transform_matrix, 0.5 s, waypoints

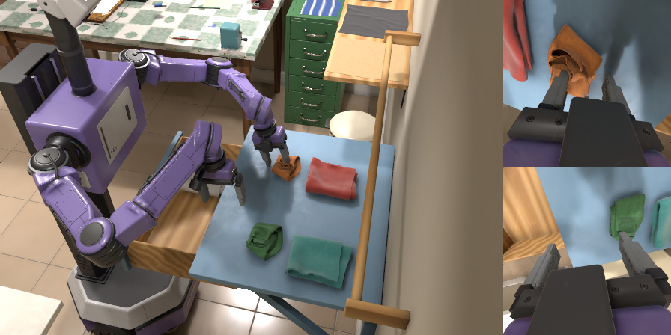R 493 -152 911, 14 0 -99, 99 -2 14, 94. L 581 131 802, 28 0 -96, -96 1 -28, 53. Base. Camera 808 -971 1865, -20 69 -70, 97 25 -3
right matrix: 0.017 0.990 0.141 0.493 1.000 -0.017 -0.002 -0.152 0.000 0.141 -0.990 0.911; gripper: 0.094
left matrix: -0.012 -0.960 0.280 0.581 -1.000 0.013 -0.001 0.131 -0.003 -0.280 -0.960 0.802; gripper: 0.053
base: 0.000 0.000 0.000

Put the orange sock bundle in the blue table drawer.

left matrix: -0.012 -0.929 0.371 0.588 -1.000 0.012 -0.001 0.131 -0.004 -0.371 -0.929 0.802; gripper: 0.041
